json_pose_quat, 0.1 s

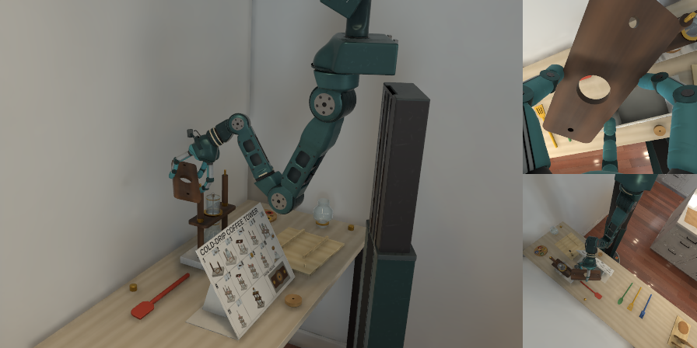R 489 -159 410, 34 -13 -93, -92 -26 -30, 94, tips 0 -70 152, 41 24 152, -41 24 151. Base. Camera 244 1584 1094, 2 -94 -35, -100 -3 3
{"arm": {"position": [0.489, -0.159, 0.410], "rotation": [0.057, -0.773, 0.607, -0.176], "gripper": 0.094, "thumb": [0.000, -0.070, 0.152], "index": [0.041, 0.024, 0.152], "middle": [-0.041, 0.024, 0.151]}, "base": [0.000, 0.000, 0.000]}

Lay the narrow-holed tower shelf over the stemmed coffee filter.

{"arm": {"position": [0.493, -0.215, 0.416], "rotation": [0.048, -0.726, 0.663, -0.177], "gripper": 0.079, "thumb": [0.000, -0.038, 0.152], "index": [0.033, 0.004, 0.149], "middle": [-0.034, 0.005, 0.149]}, "base": [0.000, 0.000, -0.001]}
